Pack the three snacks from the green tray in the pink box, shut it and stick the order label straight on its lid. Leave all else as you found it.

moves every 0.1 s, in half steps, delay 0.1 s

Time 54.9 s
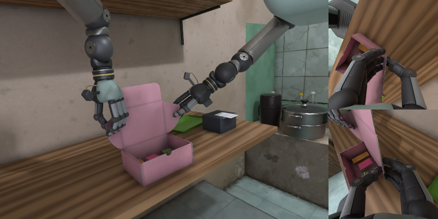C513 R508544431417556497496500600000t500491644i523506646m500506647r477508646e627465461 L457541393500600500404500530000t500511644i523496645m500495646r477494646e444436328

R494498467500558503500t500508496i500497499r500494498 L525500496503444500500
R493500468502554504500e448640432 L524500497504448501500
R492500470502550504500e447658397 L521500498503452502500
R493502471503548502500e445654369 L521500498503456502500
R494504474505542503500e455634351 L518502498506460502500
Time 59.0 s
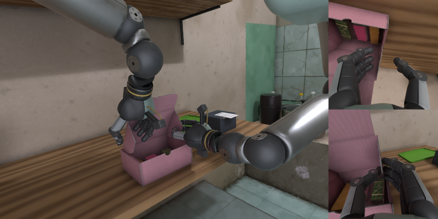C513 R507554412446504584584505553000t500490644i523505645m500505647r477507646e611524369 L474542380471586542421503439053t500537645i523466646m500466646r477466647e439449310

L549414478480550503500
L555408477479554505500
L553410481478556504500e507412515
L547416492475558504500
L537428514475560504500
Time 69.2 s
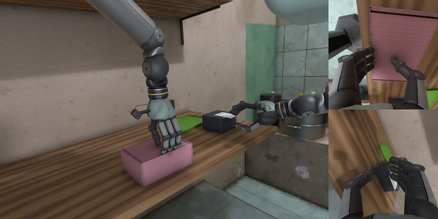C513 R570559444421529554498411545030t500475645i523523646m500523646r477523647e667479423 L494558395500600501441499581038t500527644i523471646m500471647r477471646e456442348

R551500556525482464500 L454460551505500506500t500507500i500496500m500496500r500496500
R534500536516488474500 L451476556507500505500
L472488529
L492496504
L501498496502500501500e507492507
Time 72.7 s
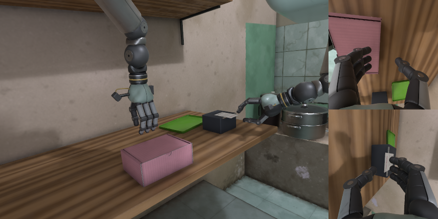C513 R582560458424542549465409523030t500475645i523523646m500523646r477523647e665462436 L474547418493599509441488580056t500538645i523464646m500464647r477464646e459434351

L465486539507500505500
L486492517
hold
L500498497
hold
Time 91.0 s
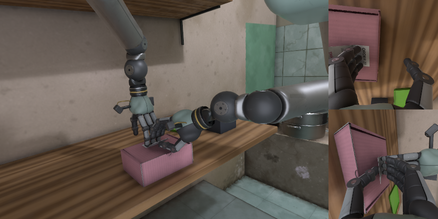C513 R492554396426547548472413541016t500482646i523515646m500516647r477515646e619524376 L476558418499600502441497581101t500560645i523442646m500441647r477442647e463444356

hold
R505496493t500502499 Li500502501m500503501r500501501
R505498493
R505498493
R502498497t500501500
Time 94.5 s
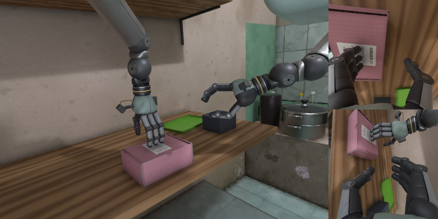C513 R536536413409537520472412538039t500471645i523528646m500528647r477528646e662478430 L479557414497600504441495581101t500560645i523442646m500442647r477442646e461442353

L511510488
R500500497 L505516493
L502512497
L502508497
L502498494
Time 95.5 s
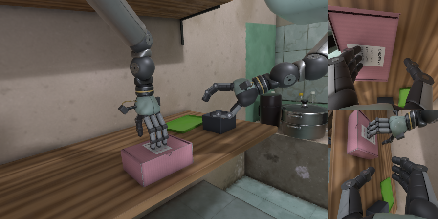C513 R537536413409537520472412538039t500471645i523528646m500528647r477528646e662478430 L482558409497600504441495581101t500560645i523442646m500442647r477442646e459442352

hold
hold
L505498496r500501500
L510488492r500501501
L512488489m500501500
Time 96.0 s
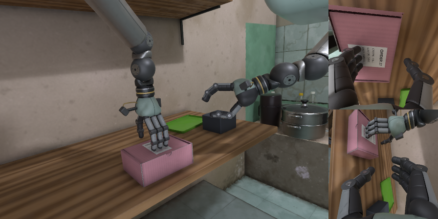C513 R537537413409537520472412538039t500471645i523528646m500528647r477528646e662478430 L483558409498600503441496581101t500560645i523442646m500442647r477442646e459442352

L515498486
L511510488
L505516493
hold
L501506496
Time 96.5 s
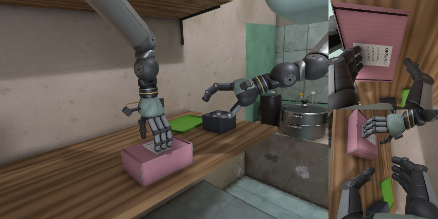C513 R537536413409537520472412538039t500471645i523528646m500528647r477528646e662478430 L485558407498600504441496581100t500560645i523442646m500442646r477442647e459443351

L499486494m500499500
L496464492
Re500500500 L484444489e487454484
L471434482
L452430474
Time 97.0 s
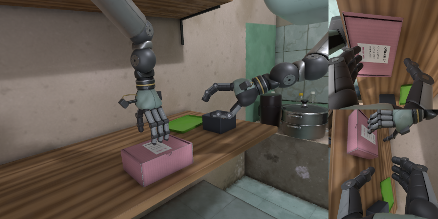C513 R537536413409537520472412538039t500471645i523528646m500528647r477528646e662478430 L482550406497600504441495581100t500560645i523442646m500442646r477442647e457437349

L440430470
L437430468
L439432469
L454448475
L468464483
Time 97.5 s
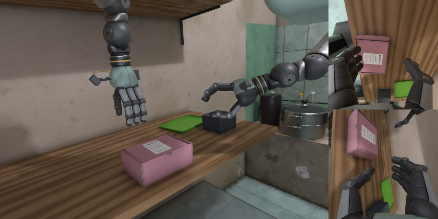C513 R536536413409537520472412538039t500471645i523528646m500528647r477528646e662478430 L466532398497600504441495580100t500560645i523442646m500442646r477442647e449424335

L484482491
hold
hold
hold
hold
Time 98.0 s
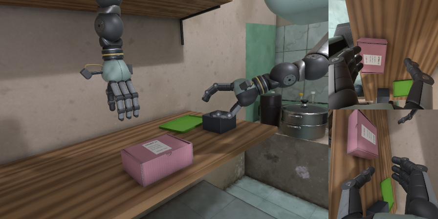C513 R537537413409537520472412538039t500471645i523528646m500528647r477528646e662478430 L464528397497600504441495581100t500560645i523442646m500442646r477442647e447421331

hold
R501498496 L501500496
hold
hold
L501498496
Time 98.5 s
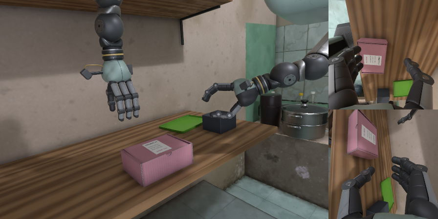C513 R537536413409537520472412538039t500471645i523528646m500528647r477528646e662478430 L464529397497600504441495581100t500560645i523442646m500442646r477442647e447421331

hold
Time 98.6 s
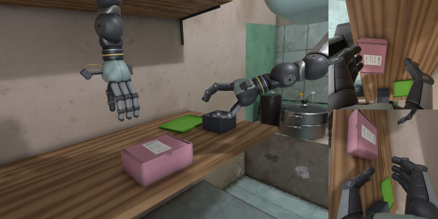C513 R537536413409537520472412538039t500471645i523528646m500528647r477528646e662478430 L464529397497600504441495581100t500560645i523442646m500442646r477442647e447421331

hold
hold
hold
hold
hold
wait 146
done
